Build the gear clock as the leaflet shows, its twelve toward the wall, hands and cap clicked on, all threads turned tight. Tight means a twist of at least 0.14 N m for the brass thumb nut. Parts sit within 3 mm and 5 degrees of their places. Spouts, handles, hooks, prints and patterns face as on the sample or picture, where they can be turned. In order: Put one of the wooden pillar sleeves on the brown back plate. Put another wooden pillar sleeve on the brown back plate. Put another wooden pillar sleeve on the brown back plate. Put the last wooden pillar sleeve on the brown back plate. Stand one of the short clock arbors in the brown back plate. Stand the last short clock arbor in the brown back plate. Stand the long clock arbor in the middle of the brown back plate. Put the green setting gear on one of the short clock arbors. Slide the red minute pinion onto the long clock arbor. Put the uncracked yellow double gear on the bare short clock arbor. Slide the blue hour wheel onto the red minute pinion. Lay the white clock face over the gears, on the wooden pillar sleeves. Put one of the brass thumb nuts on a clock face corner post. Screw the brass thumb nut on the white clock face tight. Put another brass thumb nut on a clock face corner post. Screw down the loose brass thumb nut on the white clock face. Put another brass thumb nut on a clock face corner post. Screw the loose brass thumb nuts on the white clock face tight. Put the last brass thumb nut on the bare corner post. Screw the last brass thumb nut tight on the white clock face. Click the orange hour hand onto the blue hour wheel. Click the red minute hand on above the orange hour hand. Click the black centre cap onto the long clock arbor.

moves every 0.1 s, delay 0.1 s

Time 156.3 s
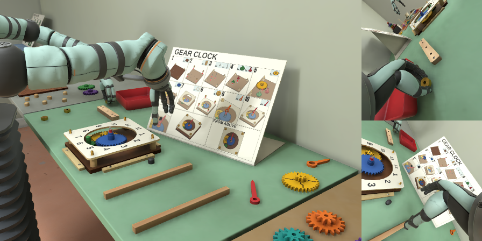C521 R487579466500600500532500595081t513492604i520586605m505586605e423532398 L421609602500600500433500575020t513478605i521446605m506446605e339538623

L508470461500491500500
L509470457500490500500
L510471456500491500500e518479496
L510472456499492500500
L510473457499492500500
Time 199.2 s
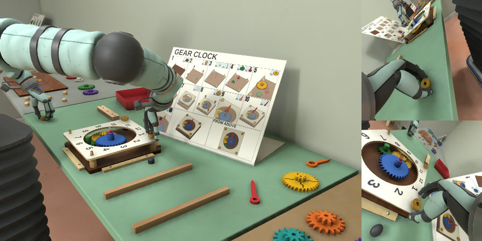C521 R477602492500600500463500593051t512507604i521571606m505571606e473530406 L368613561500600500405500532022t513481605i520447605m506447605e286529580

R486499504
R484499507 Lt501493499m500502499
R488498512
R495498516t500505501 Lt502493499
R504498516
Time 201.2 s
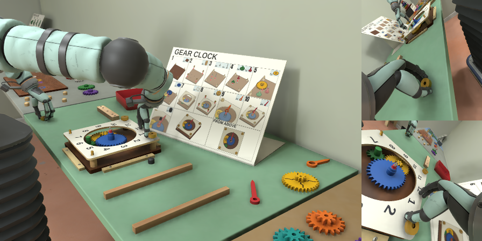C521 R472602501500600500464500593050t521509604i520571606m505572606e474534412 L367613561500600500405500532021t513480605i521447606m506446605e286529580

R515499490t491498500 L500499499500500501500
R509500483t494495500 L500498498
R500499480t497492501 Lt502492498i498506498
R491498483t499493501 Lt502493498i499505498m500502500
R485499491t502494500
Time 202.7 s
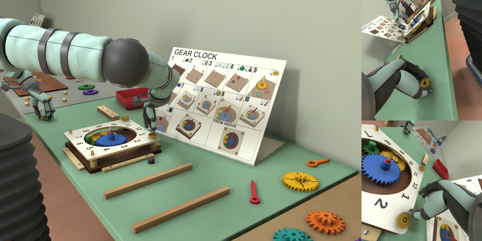C521 R477602500500600500464500593043t513516604i520571606m505572606e474533411 L368613562500600500405500532021t514480604i520447606m505446606e286529581

R496499480t497490500
R495499483t500490500
R497499487t504490500
R500498490t505497500
R501498491t504501500
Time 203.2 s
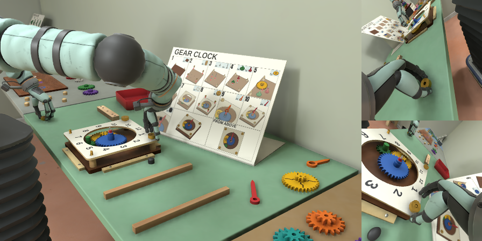C521 R477602492500600501463500593054t508505604i520571606m505572606e473531405 L368613561500600500405500532021t513480604i520447606m505446606e286529580

R501499495
hold
hold
hold
R509498513 L508491492
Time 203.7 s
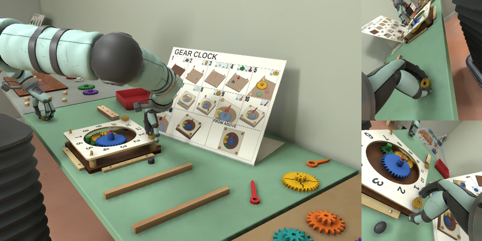C521 R477602490500600500463500593053t512506604i520571606m505572606e472530404 L368613561500600500405500532021t513480604i520447606m505446606e286529581

R516498526 L518484484
R503499528 L528483476
R487499523 L536485469t501493499i499506498m501502499
R487498509 L538486464t501492499
R496497494 L536487462i499507498m500503499
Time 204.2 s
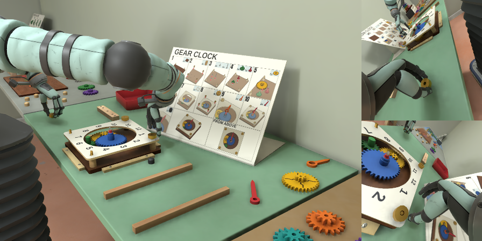C521 R478603501500600500463500593053t512506604i520571606m505572606e474535413 L385606548499600500405499532021t513480604i520448606m506446605e300535584

R500498486 L533487460i499506498m500502499
R501499484 L531487458t501493499i499505499m500501500
R496499484 L528488456e548511493
R491499486t503494501 L524488453
R486499491t506493501 L520488451m500502499
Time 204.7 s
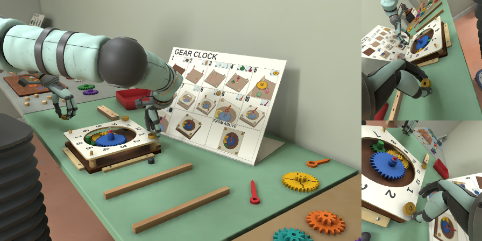C521 R477602495500600501463499593047t505512604i520571606m505572606e473532407 L402600525499600500405499532021t512480605i520447606m506446606e327543581

R482499495t510492501 L517489451
R481499495t515493501 L513490456
R484498494t519496502 L510493462
R500498490t523500502 L506498472
R518498488t508504500e499498497 L504502482
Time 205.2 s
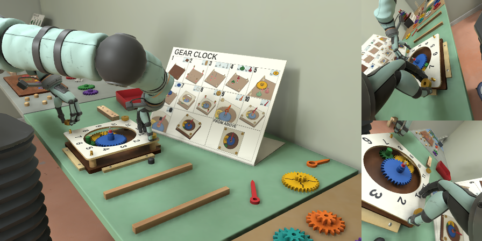C521 R473602491500600501463500593057t517503605i520571606m505572606e472530404 L411597503499600500405499532021t512480605i520448606m506446605e348548572

R517499493t498504500e500497499 L503502491
Rt494503500e501499502
L499499501
hold
hold
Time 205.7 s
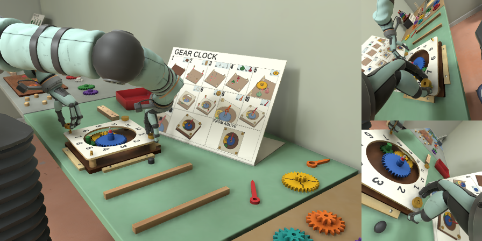C521 R478603490500600501463499593053t513507605i520571606m505572606e472529404 L412598501500600500405500532021t512480605i520448606m506446605e349549571

R498498499
R498498499
hold
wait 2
Rt500505500i500496500m500494500
Rt500510500i500490500m500489500 L498498500
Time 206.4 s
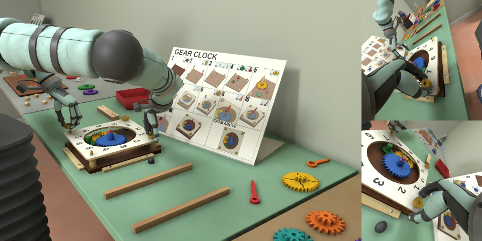C521 R477602489500600500463500593052t513507605i520571606m505572606e472529404 L412598501500600500405500532021t512480605i520448606m506446605e349549571

Rt499511500i500489500m500488500
Rt499511500i500488500m500487500
Rt500510500i500488500m500489500
Rt500510500i500493500m500494500
Rt500505499i500498499m500499499
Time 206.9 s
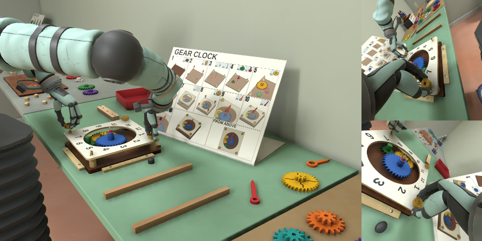C521 R477602489500600500463500593024t512520605i520557606m505556606e472529404 L412597501500600500405500532021t512480605i520448606m506446605e349549571

Rt501505498i499494498m500495498 Lt502493499m500501500
Rt502517494i498487496m499489495
Rt503528489i498482494m499484493
Rt504530487i497481493m499484492
R498498499t504530487i497481493m500485493
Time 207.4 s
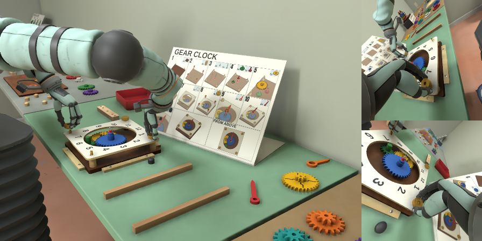C521 R477603490500600501463500593017t512524604i521554606m505552605e472529404 L412598501500600500405500532021t513480605i520447606m506446606e349549571

hold
Rt504527489i498482494m500487495
Rt504530487i497481493m499486494
Rm499486493
Rt504528488i496482493
Rt504527489m500488494
hold
Rt504526490i496483494
Rm500489495
Rt504525490
hold
Rt504526489m500488494
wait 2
R498498499499507500500t504527489i498482493 L499500501499500500500
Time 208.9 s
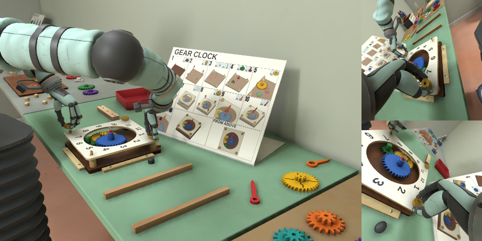C521 R477602489500600501463499593017t512524604i520555606m504552605e472529404 L412598501500600500405500532021t513480605i520447606m506446606e349549571

R498498499499515500500 L500502502498500499500
R498498499500518500500 L499502502
R498498499500519500500 L498501501
R498498499500519500500 L499502499
R498498499500518500500 L499503499
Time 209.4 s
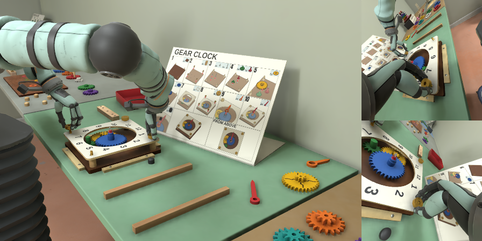C521 R477603489500600500491500600016t508525604i522553605m505553605e471525402 L412599502500600498405501532021t513480605i520447606m506446606e348551571

R498498500500518500500t511526490i495483494m500485494 L499504500
R498498500500519499500 L499503500
R498498499500519499500t514526490 L498501500
R499498499500517500500t516524491i496486495m498486494
R499498499500511500500t517522492i496487495m498488495
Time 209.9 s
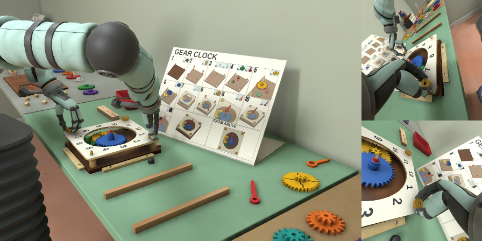C521 R477603489500600500522500598015t504525603i521552605m507554606e471525401 L412601502500600498405501532021t513480605i520447606m506446606e347552571

Rt517520493i497489496m498488495 Lm499503499
R500498499500502500500t517518494m499489495 Lt501493498i499507497
Ri497490496m499488495 Lt501492498
Rt516518494
R500498499500502499500t517520493i496488495m499487494 Lt501494499i499505499
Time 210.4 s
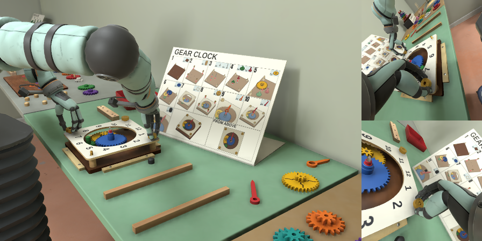C521 R477603489500600500530500595017t506524603i521552605m506555606e471526400 L412601502500600498405501532020t513479605i520447605m505446606e347552571

R500498500500507499500t518523492i496487495m499485494 Lt500498500i500502500m500501500
R500498500500512500500t519526489i497485494m499484493 Lt500501500i500499500m500499500
R499498499500515500500t517529487i497483494m498484493 Lt500501500m500498500
R499498500500516500500i497483493 Lt500502500i500498500m500498500
R499498500500516500500t517529487 Lt500503500i500498500m500497500
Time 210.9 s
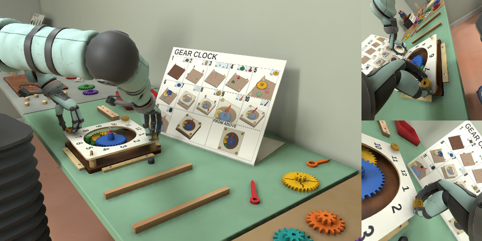C521 R477603489500600501549500587017t509524604i521552606m504553605e471530400 L412601502500600498405501532024t513481605i520445606m505444606e347552571

R499498500500515500500t517528487m500486493 Lt500505500i500493500m500493500
R499498500500515500500t516527488 Lt500510500i500488500m500489500
R499498500500515500500t516526489i495485494m501487494 L500499499t500512500i500485500m500487500
R499498500499510499500 L502501494501500500500t500508499m500491499
Rt516525490i496486494 L505502491i500495499
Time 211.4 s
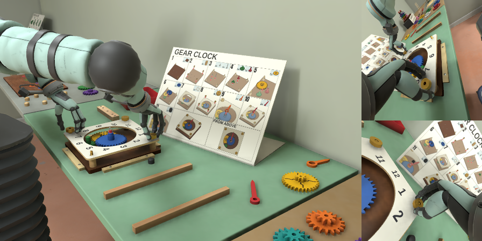C521 R477603490500600500568500573017t508523604i520552605m505553605e471534402 L413602501500600499405501532050t513493605i520430606m505430606e349553570

R499498499 L507501497501500500500
L508499504
L509498509
L512498510t499498501
L515498503
